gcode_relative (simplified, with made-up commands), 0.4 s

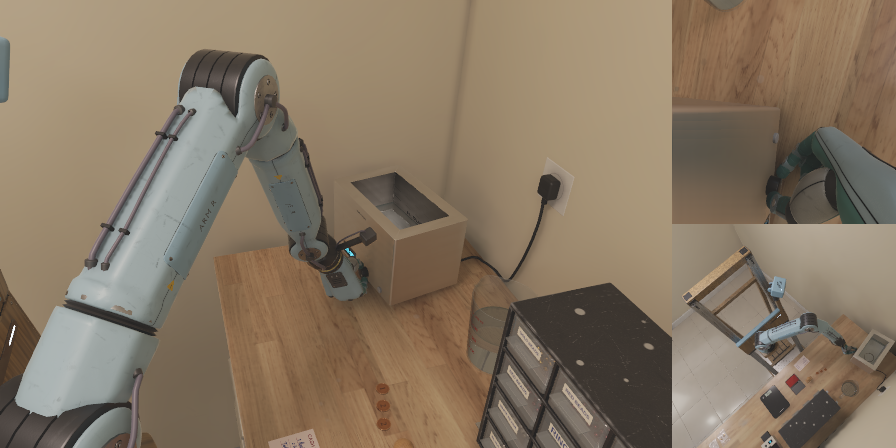R 680 448 39, 54 72 -44, 10 -57 -82, 9, tips 16 30 124, 17 63 125, 7 45 63, -11 43 56, -22 42 51. Camera 358 -433 785, 24 80 -55, 96 -28 1

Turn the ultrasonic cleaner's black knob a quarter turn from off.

G91 G1 X-41.7 Y-29.8 Z34.7 A-9.7 B-6.3 C-2.2 S17.8
M100 (thumb) -0.9 -7.9 0.0
M100 (index) -1.6 9.0 0.0
M100 (middle) 0.0 -0.3 5.5
M100 (ring) 0.2 -1.3 4.1
M100 (little) 0.2 -1.2 5.3
